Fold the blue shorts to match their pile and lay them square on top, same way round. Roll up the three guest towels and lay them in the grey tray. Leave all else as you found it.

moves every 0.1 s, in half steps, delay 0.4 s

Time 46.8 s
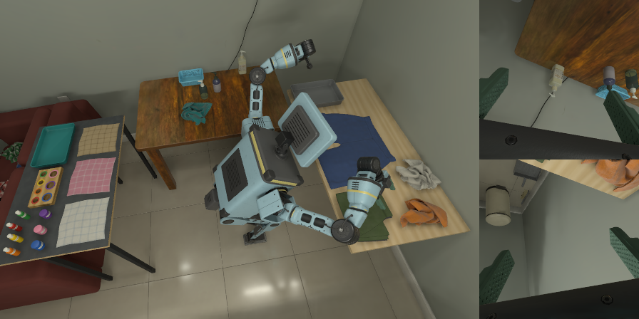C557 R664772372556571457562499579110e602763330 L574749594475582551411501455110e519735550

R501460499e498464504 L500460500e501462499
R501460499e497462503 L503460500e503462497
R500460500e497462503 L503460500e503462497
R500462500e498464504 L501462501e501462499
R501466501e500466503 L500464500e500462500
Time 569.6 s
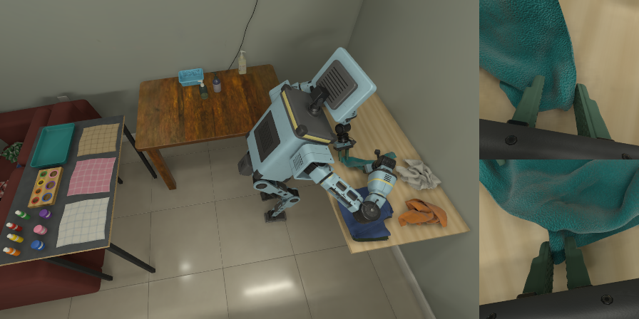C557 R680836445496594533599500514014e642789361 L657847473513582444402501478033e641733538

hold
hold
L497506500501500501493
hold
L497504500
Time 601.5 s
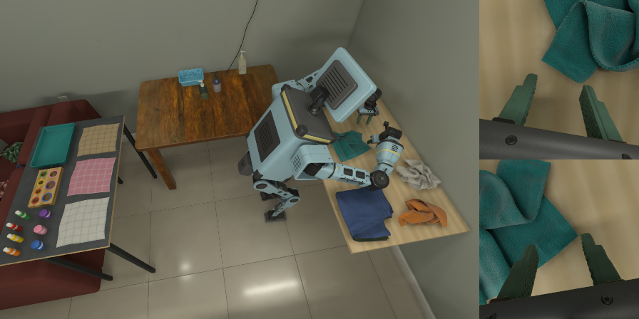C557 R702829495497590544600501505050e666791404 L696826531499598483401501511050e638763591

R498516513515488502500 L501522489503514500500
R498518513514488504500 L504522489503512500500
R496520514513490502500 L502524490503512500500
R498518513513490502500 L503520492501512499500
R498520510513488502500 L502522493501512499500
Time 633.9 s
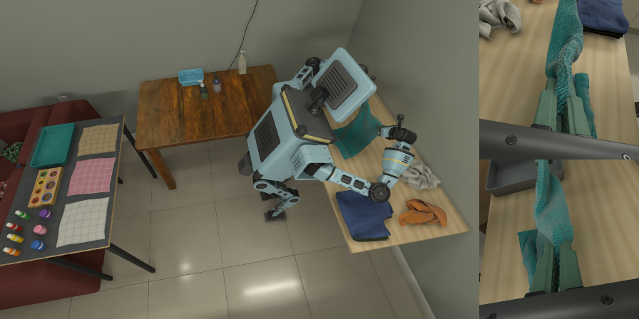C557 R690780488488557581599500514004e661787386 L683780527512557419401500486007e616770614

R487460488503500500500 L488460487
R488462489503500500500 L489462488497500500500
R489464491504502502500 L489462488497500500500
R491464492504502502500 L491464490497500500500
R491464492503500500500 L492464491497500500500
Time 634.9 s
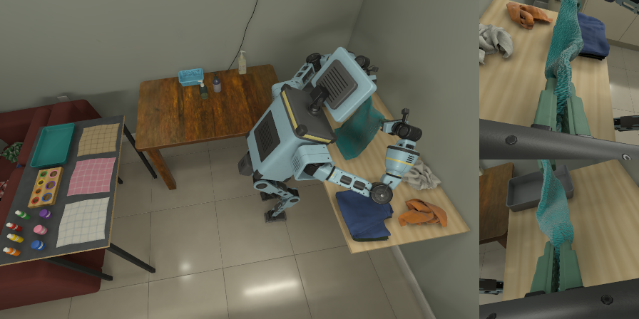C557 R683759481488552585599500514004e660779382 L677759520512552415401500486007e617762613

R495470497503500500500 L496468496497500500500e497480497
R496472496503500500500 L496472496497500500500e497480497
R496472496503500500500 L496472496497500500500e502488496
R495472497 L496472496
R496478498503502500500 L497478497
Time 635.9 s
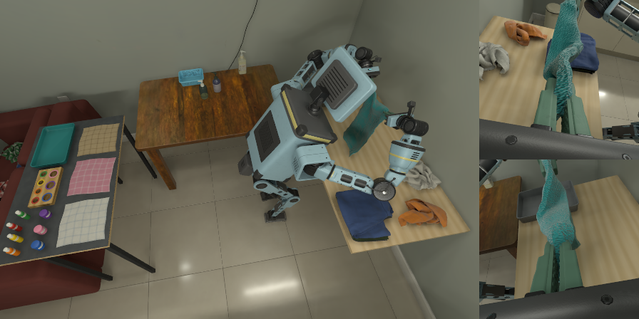C557 R680742478488548587599500514004e660772383 L674742518512548413401500486007e618755610

hold
hold
hold
hold
hold
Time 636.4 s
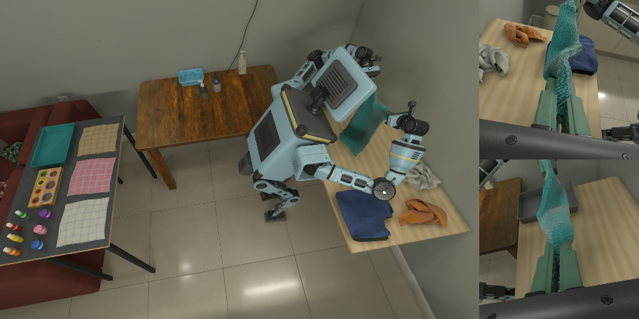C557 R680742478487548587599500514004e661771383 L674742518512547412401500486007e618755610

hold
hold
hold
hold
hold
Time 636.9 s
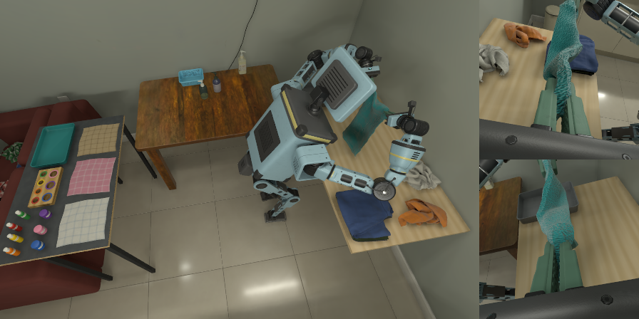C557 R680742478487548587599500514004e660771383 L674742518512547412401500486007e618755610

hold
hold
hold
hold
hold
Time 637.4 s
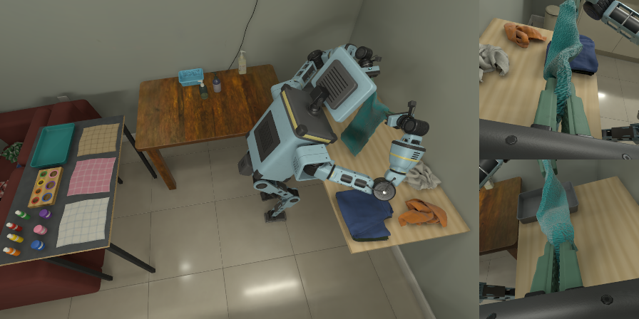C557 R680742478487548587599500514004e660771383 L674742518512547412401500486007e618755610

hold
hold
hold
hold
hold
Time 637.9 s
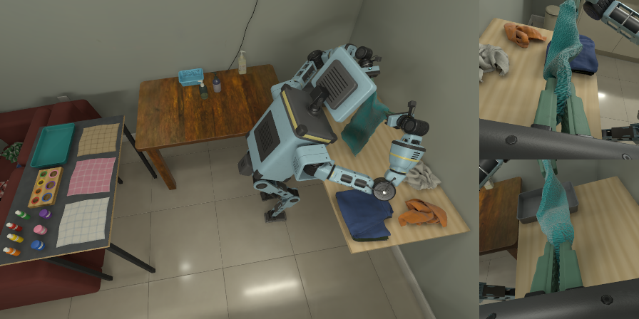C557 R680742478487548587599500514004e660771383 L674742518512547412401500486007e618755610

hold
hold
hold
R499498499502502485500 L499498501502498485500
R499496496505502469500 L500496503505498469500
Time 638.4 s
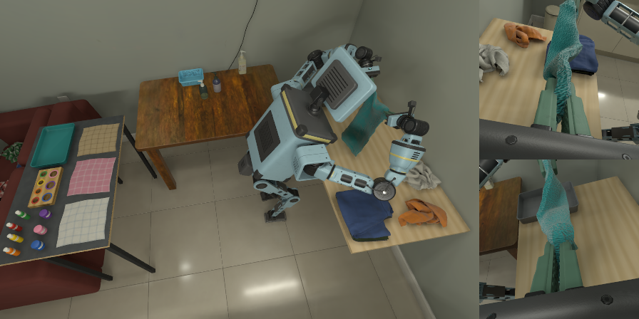C557 R680742478487548587599500514004e660771383 L674742518512547412401500486007e618755610

R497498497507500462500 L498496504505500463500
R499502499507500462500 L500500503505500463500
R501504499505500463500 L501504501505500463500
R501502499505500463500 L500504500505500463500
R500504497505500463500 L499504501505500463500
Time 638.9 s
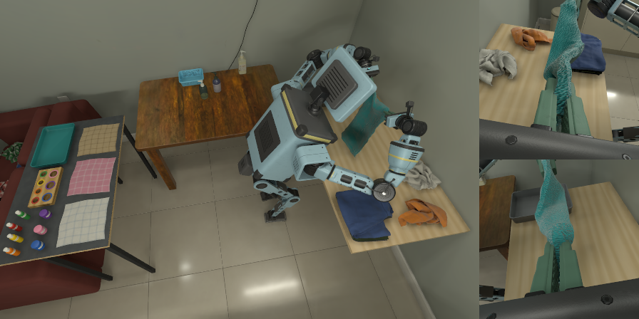C557 R680741478493547588598489514004e660772382 L674741518518547413402512486007e616755612

R499504499505500463500 L500502503505500463500
R500504500504500462500 L499504501505500463500
R501502499504500462500 L499504501505500463500e479506513
R499504499505500463500 L500502500505500463500
R499504499505500463500e484516479 L501502501505500463500
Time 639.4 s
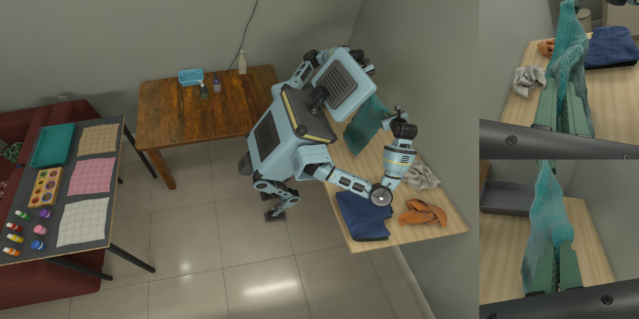C557 R680742477509541591588454512004e657775377 L674742518534542416412546487007e612758615

R501504499505500463500 L500504503505500463500
R501504499505500463500 L500504503505500463500
R500504500505500463500 L500504500505500463500
R500502500505500463500 L500504500505500463500
R500502500505500463500 L500504500506500465500
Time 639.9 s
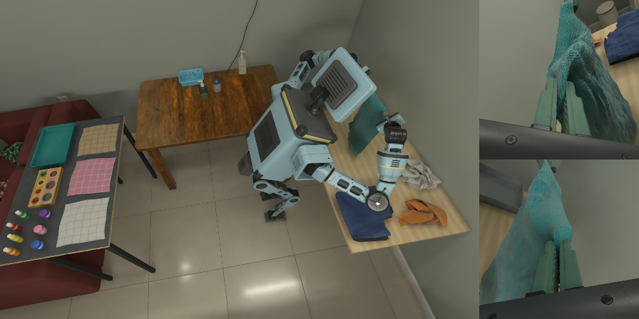C557 R680743477522531592567426509004e654780373 L674743518547532418433574490007e607761619

R500504500504500462500 L500502500505500463500
R500504500504500462500 L500502500505500463500
R500504500505500463500 L500504500505500463500e485512508
R500504500505500463500 L500504500505500463500
R500504500505500463500 L499504499505502463500
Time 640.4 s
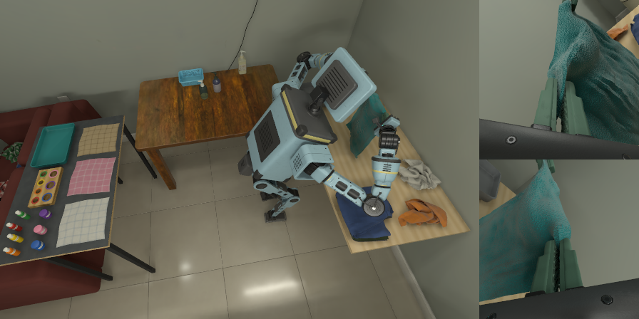C557 R680744477531517594537407505004e650786369 L674744519556518419463593495007e603765621

R500504500505500463500 L500504500505502463500
R500504500505500463500e484518490 L500504500505500463500
R500504500505500463500 L500504500505500463500
R500504500505500463500 L500504500505500463500
R500504500505500463500 L500504500505500463500
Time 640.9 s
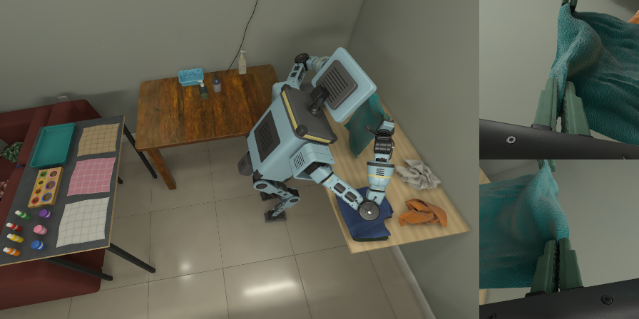C557 R680745477534499594499400500004e645795366 L674745519559500419501600500007e599770623

R500504500505500463500 L500504500505500463500
R500504500505500463500 L500502500505500463500
R500504500504500462500 L500504500505500463500
R500502500504502462500 L500504500505500463500
R501504501505502463500 L500504500505500463500
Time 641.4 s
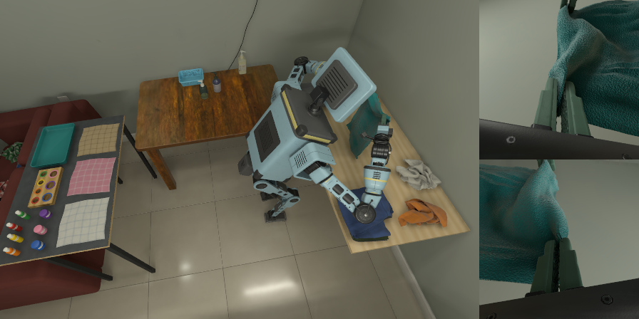C557 R680746477531483594465407494004e642799365 L674746519556484419535593505007e599777623

R500504503505500463500e501562537 L500504500505500463500
R500504500504500462500 L503504500505500463500
R500504500504500462500 L503504500505500463500
R500504500505500461500 L500504500505500463500
R500504500505500461500 L499504499505500463500
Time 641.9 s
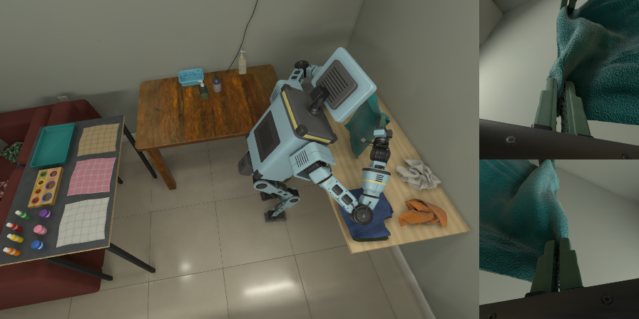C557 R680747477524470592438422491004e640803365 L674747519548471418563577509007e600782622

R499504501504500462500 L500504500505502463500
R500504503504500462500 L500504500505502463500
R501504501505502463500 L500502500505500463500
R501504501505500463500 L500504500505500463500
R501506501505500463500 L501504499505500463500
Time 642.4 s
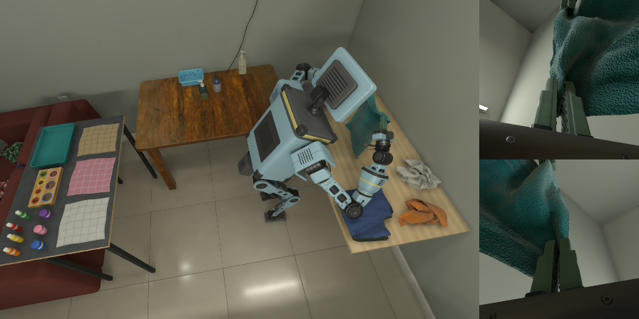C557 R680748477511459591415450487004e640824383 L674748519536460416586550513007e603786621

R505510503506498465500 L507506499504500465500
R510514505506498468500 L513508499503500468500
R515516508504498483500 L517506498504500480500
R514508504503498497500 L516502500
R511508501
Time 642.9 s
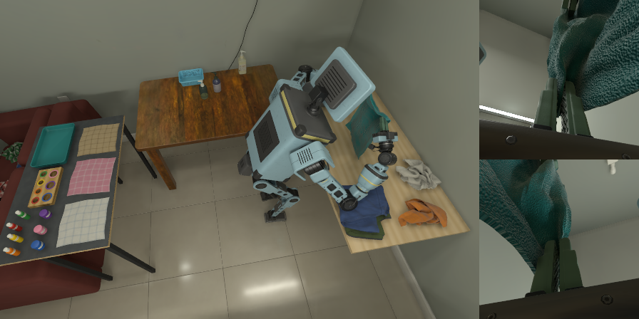C557 R678748476496454589402484487004e640831397 L672749518520454413598516514007e607788618

hold
hold
hold
L516502497
L520502496
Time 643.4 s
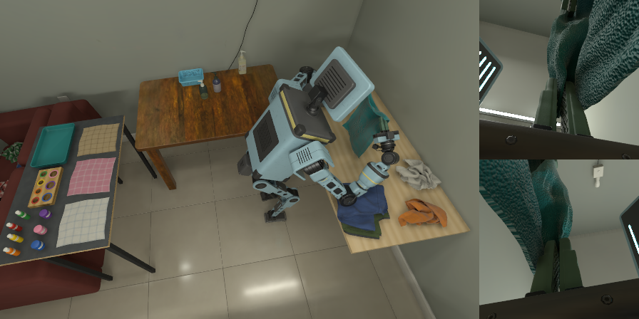C557 R678748477487454588401502487004e642832403 L672750519512453412599500514007e609789616

L523502493
L524502494
hold
L519504497
hold
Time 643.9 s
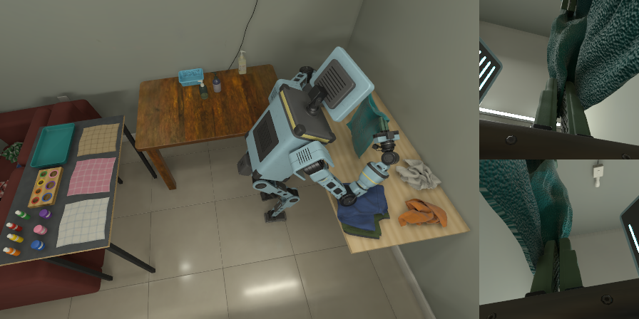C557 R678748477487454588401501487004e642832403 L673749519512453412599500514007e610789616

hold
hold
R514510501
hold
hold
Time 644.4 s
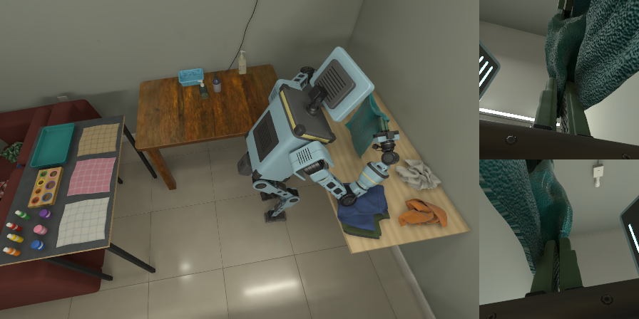C557 R678748477487454588401501487004e642832403 L674749519512453412599500514007e611789616

hold
hold
hold
hold
hold
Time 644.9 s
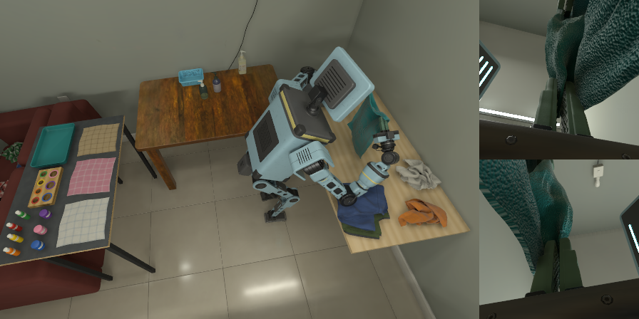C557 R678748477487454588401501487004e642832403 L674749519512453412599500514007e611789616

hold
hold
hold
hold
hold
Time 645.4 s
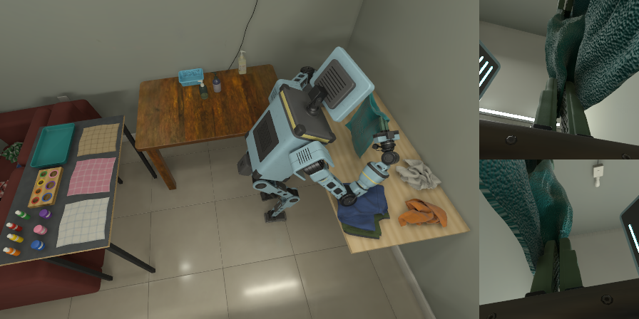C557 R678748477487454588401501487004e642832403 L674749519512453412599500514007e611789616

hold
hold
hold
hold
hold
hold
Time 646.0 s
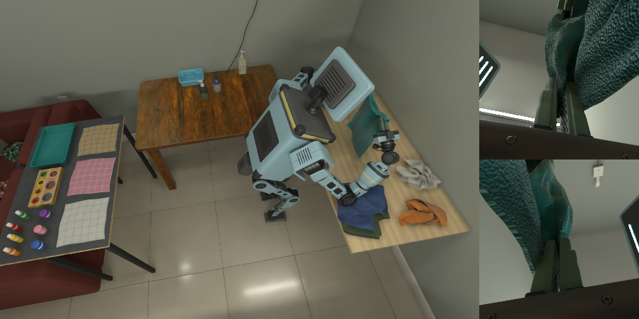C557 R678748477487454588401501487004e642832403 L674749519512453412599500514007e611789616

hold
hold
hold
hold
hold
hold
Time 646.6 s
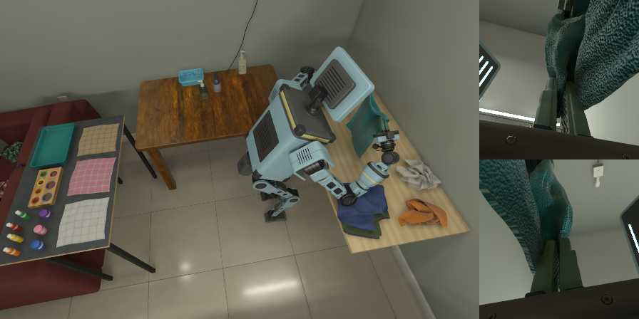C557 R678748477487454588401501487004e642832403 L674749519512453412599500514007e611789616

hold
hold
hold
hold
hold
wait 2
